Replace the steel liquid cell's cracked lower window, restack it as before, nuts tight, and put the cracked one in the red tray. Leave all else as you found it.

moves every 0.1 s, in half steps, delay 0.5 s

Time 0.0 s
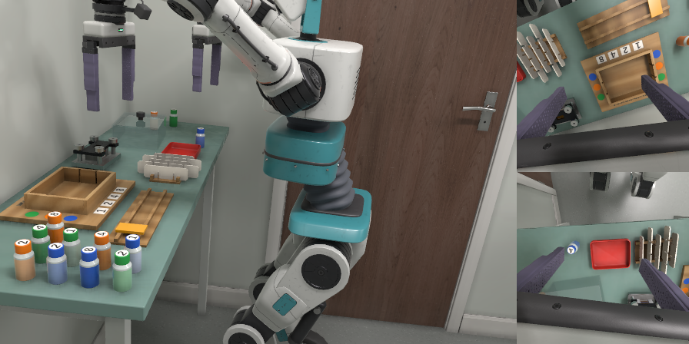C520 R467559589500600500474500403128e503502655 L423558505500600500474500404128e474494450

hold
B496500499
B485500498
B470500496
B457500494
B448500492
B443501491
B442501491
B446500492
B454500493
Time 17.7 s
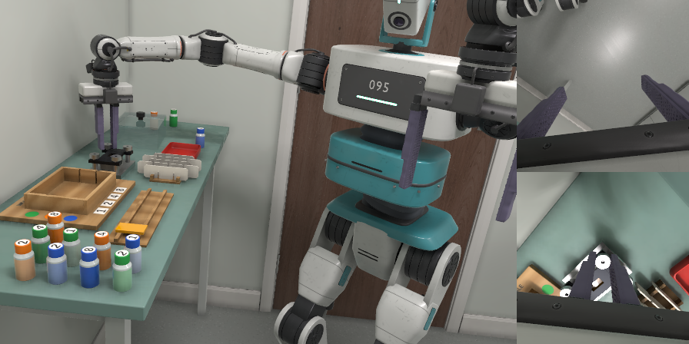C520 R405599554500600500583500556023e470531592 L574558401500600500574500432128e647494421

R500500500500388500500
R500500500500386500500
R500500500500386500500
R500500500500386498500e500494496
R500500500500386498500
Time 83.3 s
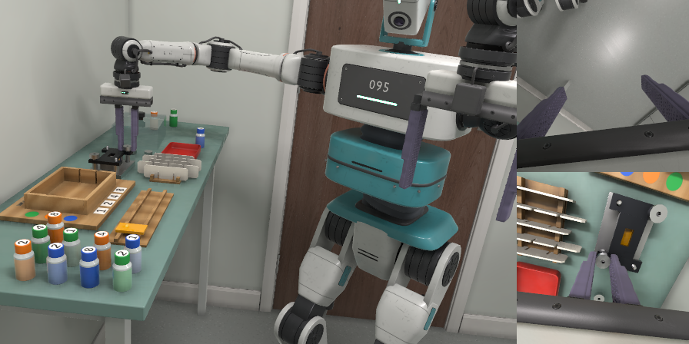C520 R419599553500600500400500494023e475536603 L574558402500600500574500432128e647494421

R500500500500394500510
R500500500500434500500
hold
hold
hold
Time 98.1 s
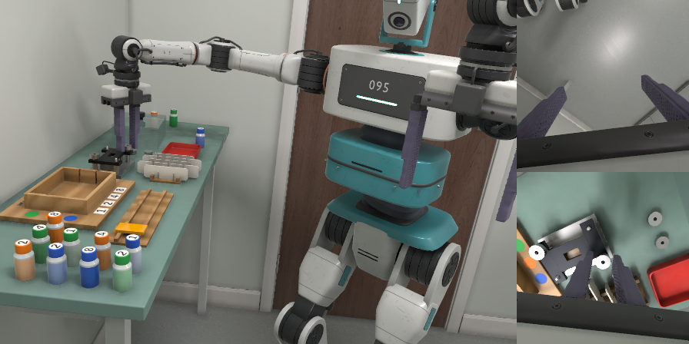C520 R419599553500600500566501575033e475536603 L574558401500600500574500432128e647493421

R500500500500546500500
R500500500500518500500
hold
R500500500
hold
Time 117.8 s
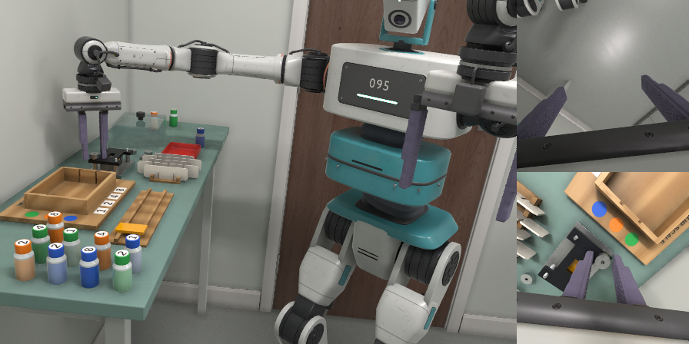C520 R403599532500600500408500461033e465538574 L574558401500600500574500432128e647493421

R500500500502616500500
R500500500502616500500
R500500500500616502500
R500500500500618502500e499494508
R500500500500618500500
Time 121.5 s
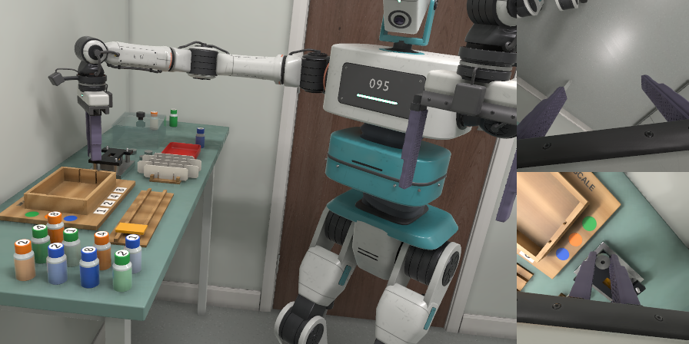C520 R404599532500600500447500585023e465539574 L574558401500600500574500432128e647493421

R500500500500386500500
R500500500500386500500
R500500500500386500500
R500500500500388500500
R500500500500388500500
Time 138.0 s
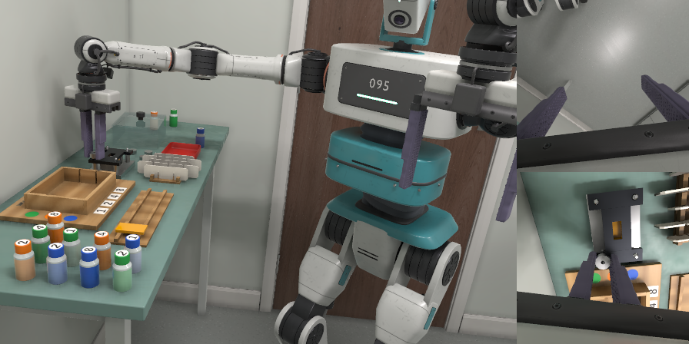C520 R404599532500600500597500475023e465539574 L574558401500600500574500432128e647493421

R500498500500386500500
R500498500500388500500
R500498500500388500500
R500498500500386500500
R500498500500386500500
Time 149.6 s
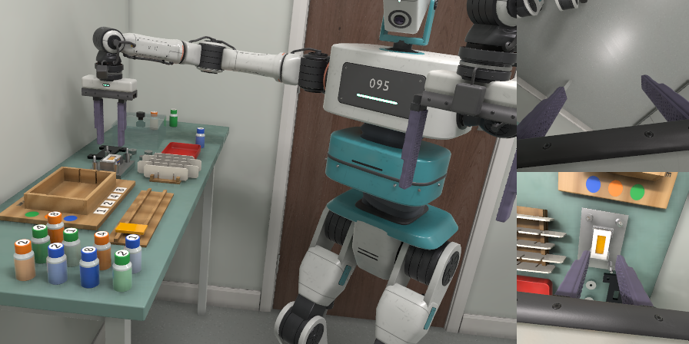C520 R410594545500600501400500505044e469536591 L574558401500600500574500432128e647493421

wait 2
R500518500
R500536500
R498542500
R498538500
R500528500
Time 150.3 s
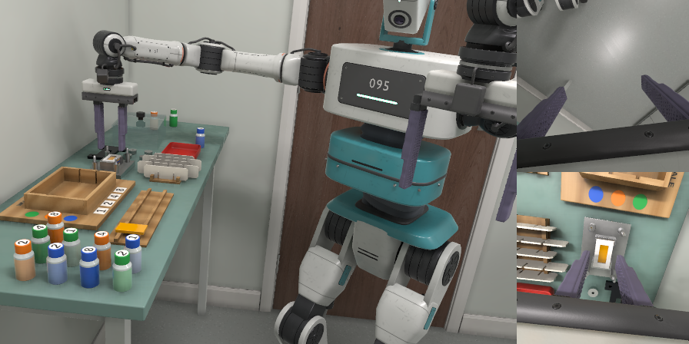C520 R411596542500600500400500505044e469537590 L574558401500600500574500432128e647493421

R500518500500500500484
R500508500
hold
R500500500
hold
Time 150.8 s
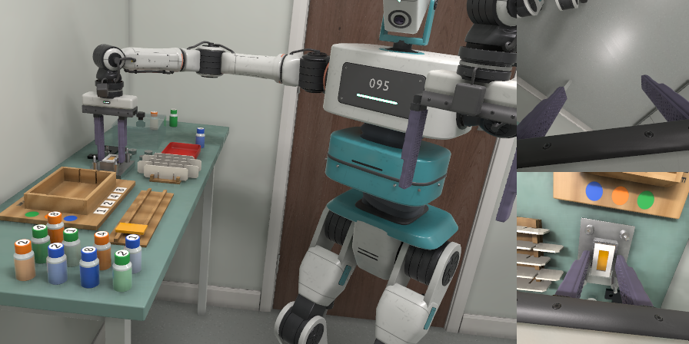C520 R411605542500600500400500505044e469539590 L574558401500600500574500432128e647493421

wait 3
R500486500
R500474500
R500466500
R502462496500504500500
R513456485500516500500
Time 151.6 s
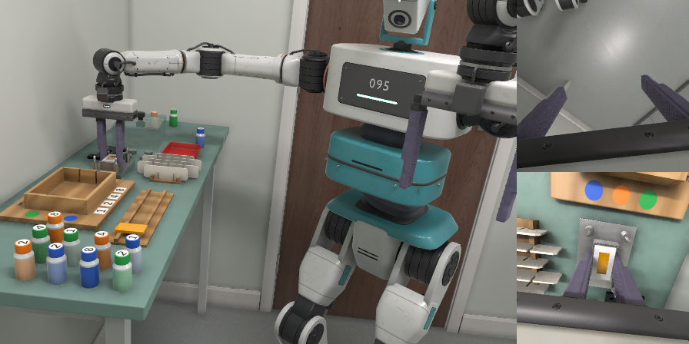C520 R411607542500600500400500505032e469540590 L574558401500600500574500432128e647493421

R529452468500530500500
R553466444500552500500
R570486423500572500500
R579498414500582500500e494496479 Le498500500
R581500412500584500500e492494471
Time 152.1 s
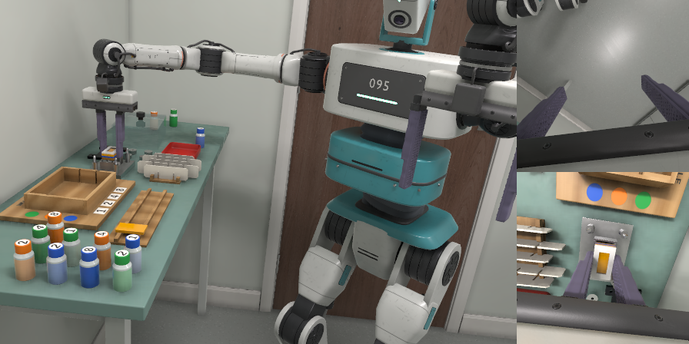C520 R411600542500600500400500506032e469538590 L574558401500600500574500432128e647493421

R581498412500584498500
R579502414498584498500
R570514423498584500500
R557526438500582500500
R535536463500564500500
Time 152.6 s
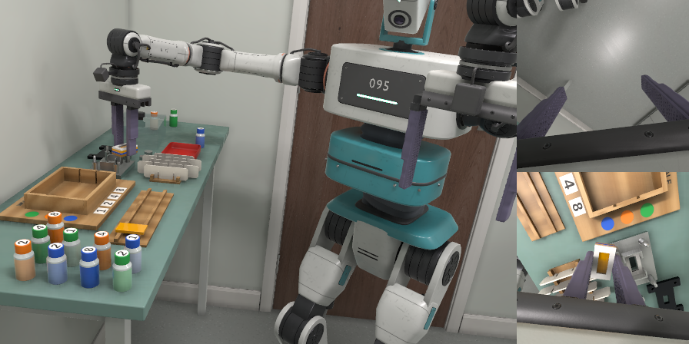C520 R426593526499600500418499557032e468537587 L574558401500600500574500432128e647493421

R515540483500542500500
R504524494498520498500
R500506498498506500500
R500498500
R500498500500500500500
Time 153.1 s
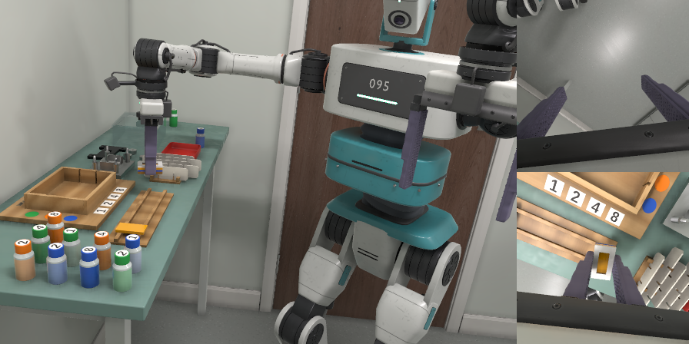C520 R446596504500600500483499599032e466538576 L574558401500600500574500432128e647493421

hold
hold
hold
R498502504
R498508506
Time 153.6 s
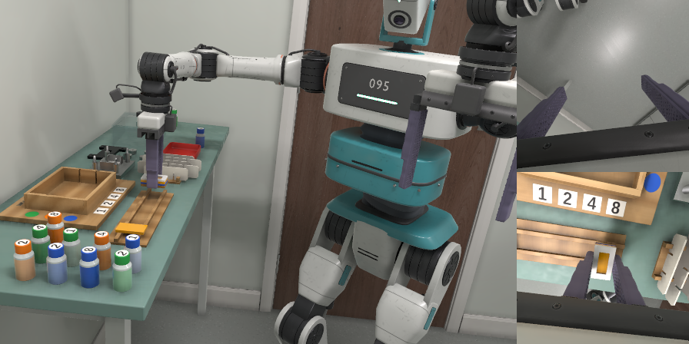C520 R448601501500600500503500600032e466540575 L574558401500600500574500432128e647493421

R500520504
R500530502
R500526502
R500514500
R500508500
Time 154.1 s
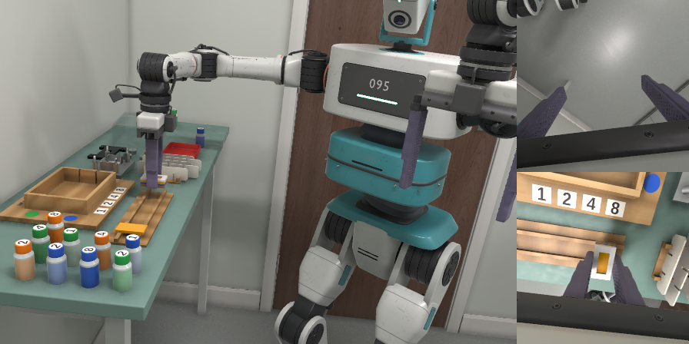C520 R448602502500600500503500600032e466540575 L574558401500600500574500432128e647493421

hold
R500502500
hold
hold
R500502500500500500512
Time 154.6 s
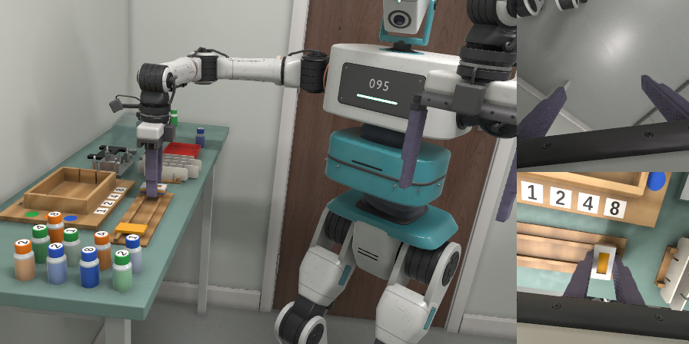C520 R448608502500600500503500600032e466542575 L574558401500600500574500432128e647493421

hold
hold
hold
hold
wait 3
R500490500
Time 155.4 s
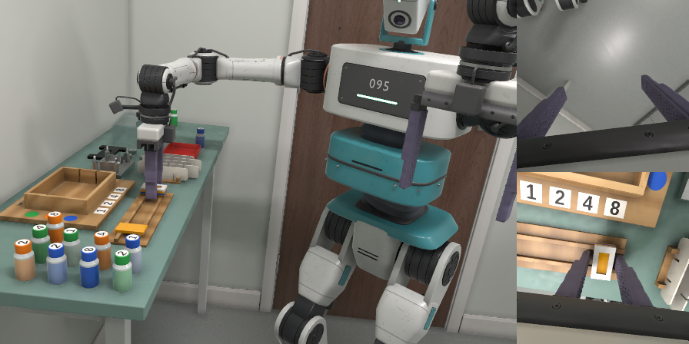C520 R448608502500600500502500600044e466542575 L574558401500600500574500432128e647493421

R500478500
R500472500
R500472494
R499472466
R495476431
R492486399502498500500e500488398
R492496379500496500500e508488372
R492504371500496502500
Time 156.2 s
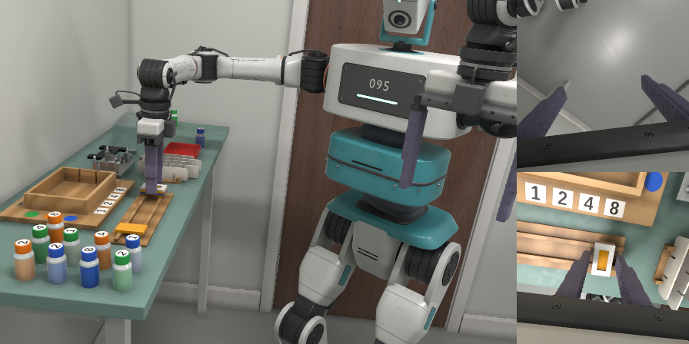C520 R448604502500600500502500600044e466541575 L574558401500600500574500432128e647493421

R492508377500496502500
R493516407
R496524444
R496518474
hold
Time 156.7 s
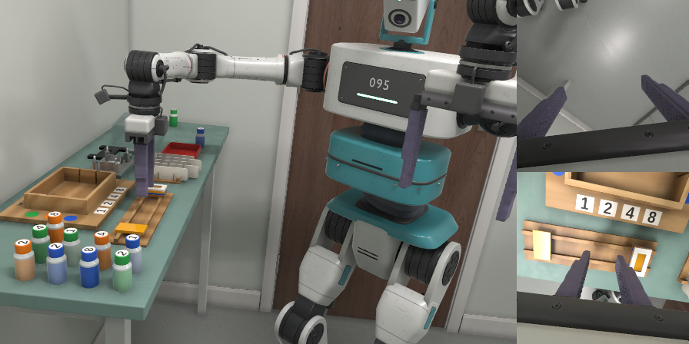C520 R447599485501600500501500600044e466538553 L574557401500600500574500432128e647493421

hold
hold
hold
hold
hold
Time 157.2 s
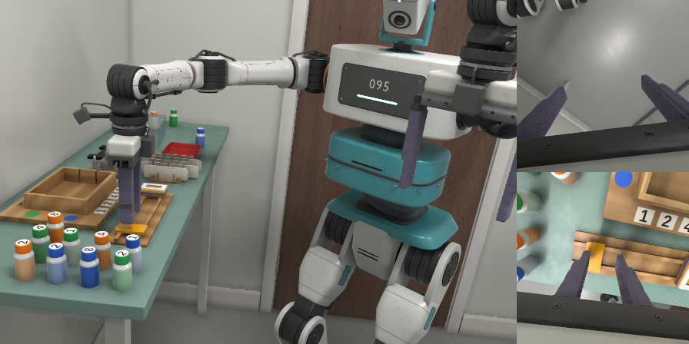C520 R445603460501600501499499600044e474539529 L574558401500600500574500432128e647493421

R507504485500504500500
R514508473500508500500
R512514479
R502520494
R498518502
R498512500500500500484
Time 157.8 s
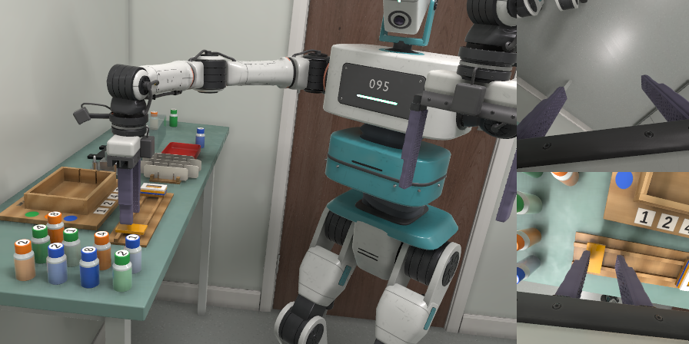C520 R445603460500600500499500600044e474539529 L574558401500600500574500432128e647493421

hold
hold
hold
hold
hold
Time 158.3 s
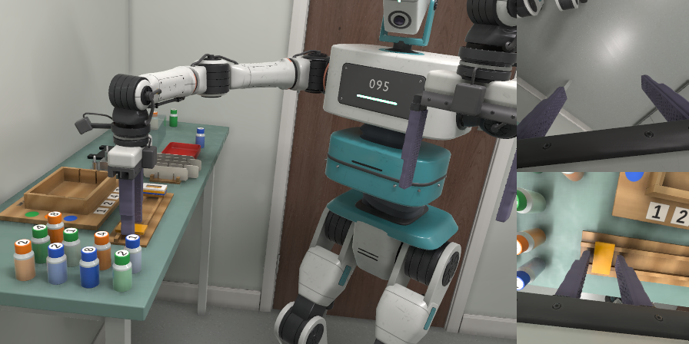C520 R447607456500600500503500600044e476541525 L574558402500600500574500432128e647493421

R500490500
R500478500
R500472500
R500468504500498500500
R495452518500490500500
R485440537500478500500
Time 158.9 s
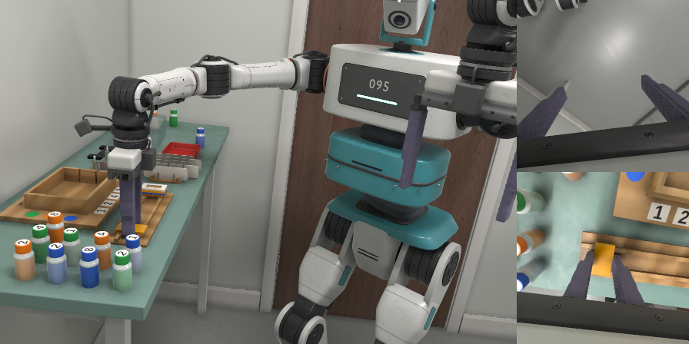C520 R447608456500600500503500600031e476541525 L574558401500600500574500432128e647493421

R473454564498462500500
R463480591500448498500
R453494609500442498500
R451498616500442498500
R450500618500442500500
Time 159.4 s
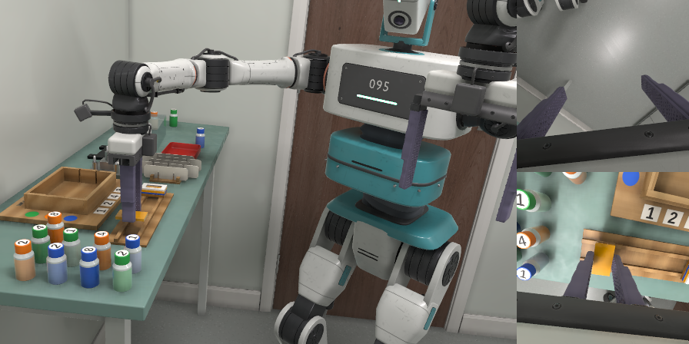C520 R447601457500600500501500600031e475537527 L574558401500600500574500432128e647493421

R450500618502442500500
R450500618502442500500
R450500618500442500500
R450500618500440500500
R451500616502440498500
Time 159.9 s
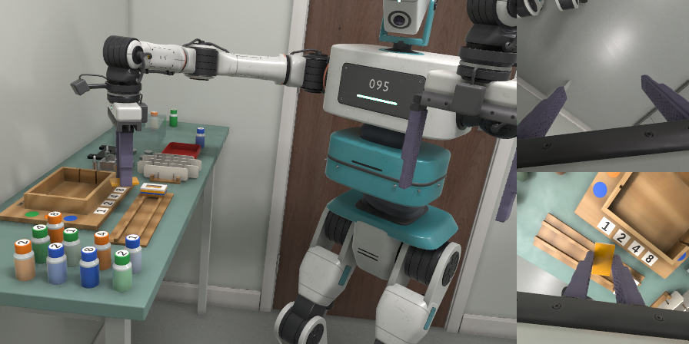C520 R437593479500600499458501591031e466535551 L574558401500600500574500432128e647493421

R453502615502442500500
R455506611500444500500
R465512585500456500500
R478516552502470500500
R488510523502484502500
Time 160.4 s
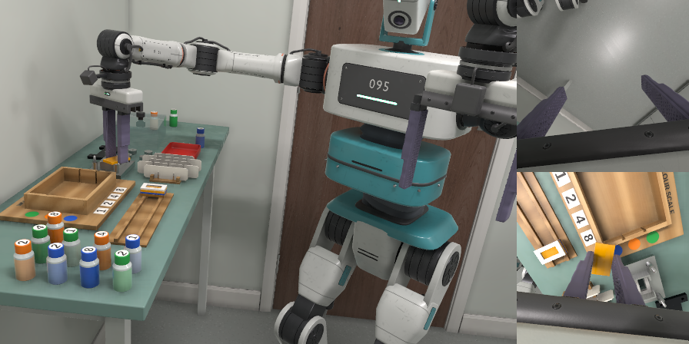C520 R422593516500600499413500550031e466536577 L574558402500600500574500432128e647493421

hold
hold
hold
hold
hold
